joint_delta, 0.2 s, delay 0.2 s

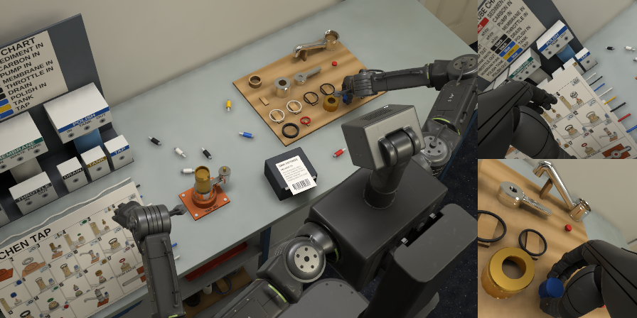R joints 93 76 -123 108 37 -57 95, 480 -431 34, 0 0 -100, 80 -60 0, 21, tips 13 20 105, 20 54 106, 5 55 105, -8 34 50, -18 34 45. L joints -67 80 93 125 86 -80 25, 395 409 301, 0 0 -100, -100 0 0, 81, tips 13 10 103, 18 -89 104, 3 -90 105, -11 -90 102, -24 -88 86. Torso joints 707. Base. Camera -259 667 1597, 42 -36 -83, -65 -76 1

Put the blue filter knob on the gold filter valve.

R573472563582592430375485t501510498i499494498m500497499r500501498l500500499 L500501500499500501500500 B500500500
